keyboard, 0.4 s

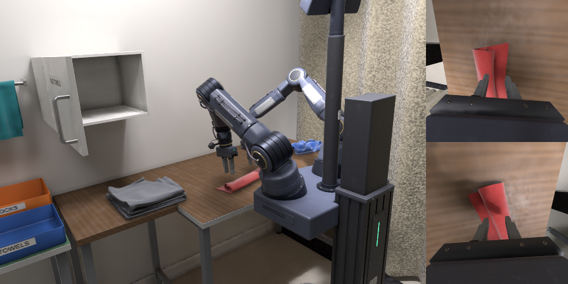R 176 586 1573, 11 99 -13, 59 -17 -79, 36. L 47 586 1477, 10 99 -13, -58 16 80, 36. Base. Camera 665, -2 28 96, 100 6 0

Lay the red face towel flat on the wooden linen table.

R> d14 r1 s20 i7 j5 L> d14 s19 i7 j5
